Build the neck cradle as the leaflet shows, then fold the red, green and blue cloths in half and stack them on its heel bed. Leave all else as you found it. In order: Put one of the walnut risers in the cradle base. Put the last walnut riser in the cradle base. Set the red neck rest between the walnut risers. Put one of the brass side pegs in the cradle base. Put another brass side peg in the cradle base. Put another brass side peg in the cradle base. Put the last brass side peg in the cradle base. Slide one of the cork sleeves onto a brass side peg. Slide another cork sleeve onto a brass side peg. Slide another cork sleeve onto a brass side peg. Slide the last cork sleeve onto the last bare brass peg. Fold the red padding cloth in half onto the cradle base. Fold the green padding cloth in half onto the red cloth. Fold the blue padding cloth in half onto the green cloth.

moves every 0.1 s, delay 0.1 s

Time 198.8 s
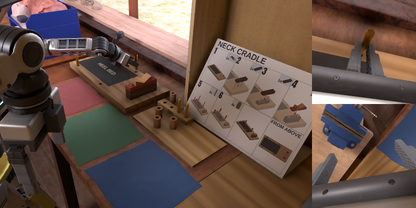C534 R452593338500600500507500600110e420551275 L477640539560561552565501424011e372606507

Le500481503
hold
Le500494501
R500500500 L500500500
hold
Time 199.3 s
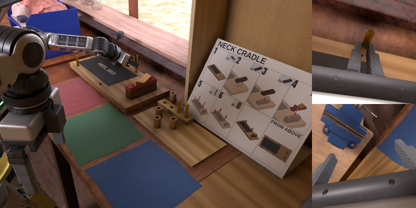C534 R452593338500600500507500600110e420551275 L477640539560561552565501424011e372601508

hold
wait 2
L499501500
L498502500
L498503500501500500500
L499504500
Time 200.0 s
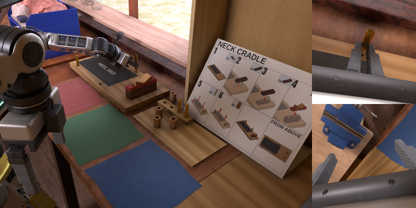C534 R452593338500600500507500600110e420551275 L476641539560561553565501424011e372601508

L500504501
L500505501
L500505500
L500505499
L500504500
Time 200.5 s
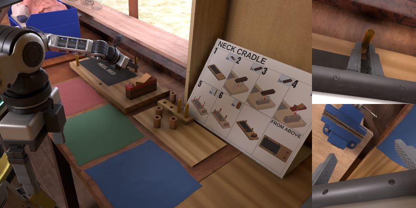C534 R452593338500600500507500600110e420551275 L476643539560560553565501424011e372601508

L500505500
L500505500
L500504500
L500503500
L500503500
